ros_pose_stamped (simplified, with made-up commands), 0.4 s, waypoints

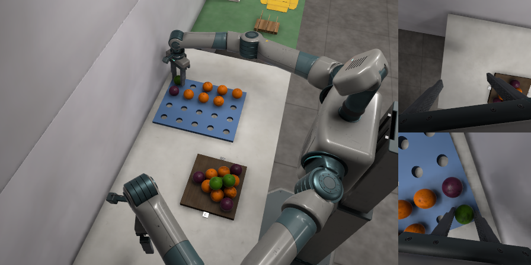R 803 -315 837, 0 0 -100, 92 -40 0, 55. L 502 505 1073, 0 0 -100, 41 -91 0, 128. Camera 244 782 2079, 21 -54 -81, -92 -40 2
right_pose: {position: {x: 0.8033, y: -0.3147, z: 0.8371}, orientation: {x: -0.835, y: -0.549, z: 0.000, w: 0.002}}
right_gripper: {position: 0.0548}
left_pose: {position: {x: 0.5017, y: 0.5045, z: 1.0728}, orientation: {x: 0.977, y: 0.211, z: -0.001, w: 0.000}}
left_gripper: {position: 0.1280}

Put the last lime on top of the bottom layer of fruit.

right_pose: {position: {x: 0.8036, y: -0.3147, z: 0.8370}, orientation: {x: -0.835, y: -0.550, z: -0.001, w: 0.003}}
right_gripper: {position: 0.0518}
left_pose: {position: {x: 0.5020, y: 0.5045, z: 1.0727}, orientation: {x: 0.977, y: 0.211, z: -0.001, w: 0.000}}
